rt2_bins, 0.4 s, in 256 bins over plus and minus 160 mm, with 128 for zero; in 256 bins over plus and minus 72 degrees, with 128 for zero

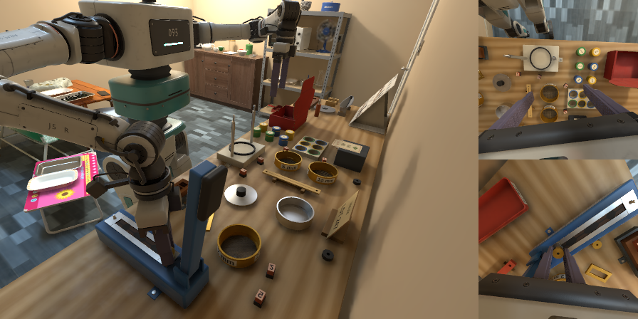R 413 -445 83, 6 0 -100, -56 83 -4, 27. L 458 224 288, 0 0 -100, 0 100 0, 128. Base. Camera 658 -700 524, -30 80 -52, 92 38 5

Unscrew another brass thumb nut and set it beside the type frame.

0 128 128 128 123 130 212 210 128 128 128 128 128 128 0 128 128 128
